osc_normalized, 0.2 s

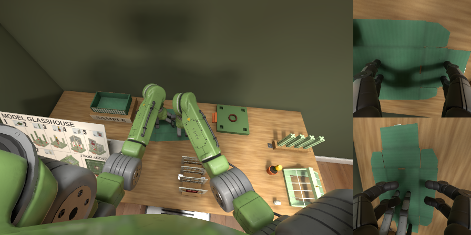R 468 33 834, 16 3 -99, -97 -17 -16, 48, tips 18 -32 130, 18 32 130, -18 32 130, -18 -32 131. L 485 156 794, 1 0 -100, -18 98 0, 126, tips 19 74 147, 18 -74 146, -18 -74 147, -18 74 146. Base. Head 8 60. Camera 96 10 1560, 49 7 -87, 14 -99 0

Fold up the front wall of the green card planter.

[-0.184, -0.034, -0.093, 0.017, -0.102, 0.001, 0.25, 0.000, 0.000, 0.000, 0.000, 0.000, 0.000, 0.000, 0.000, 0.000, 0.000, 0.000, 0.000, -0.005, -0.002, 0.003, 0.000, 0.000, 0.000, -0.86, 0.000, 0.000, 0.000, 0.000, 0.000, 0.000, 0.000, 0.000, 0.000, 0.000, 0.000, 0.000, 0.000, 0.000, 0.000, 0.000, 0.000]
